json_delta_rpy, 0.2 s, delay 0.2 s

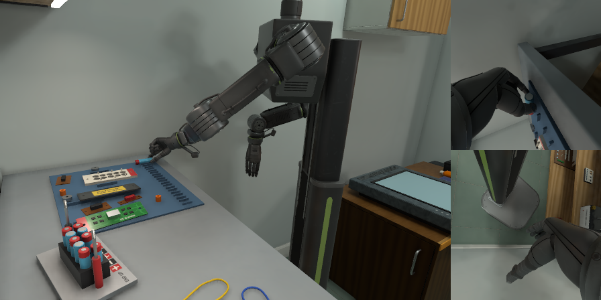R 87 -250 804, -5 -60 -80, 10 79 -60, 81, tips 13 -10 103, 18 89 104, 3 90 105, -11 90 102, -24 88 86. L 517 -104 878, 71 41 -57, -50 87 1, 12, tips 13 -23 105, 13 -58 105, 6 -37 62, -8 -33 56, -18 -33 50. Base. Camera 302 1015 1285, -6 -95 -31, -100 5 3

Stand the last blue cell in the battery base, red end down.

{"left": {"grip": 0.00, "thumb": {"thumb_x": 0.0, "thumb_y": 2.2, "thumb_z": 0.1}, "index": {"index_x": 0.0, "index_y": 1.7, "index_z": 0.0}}}
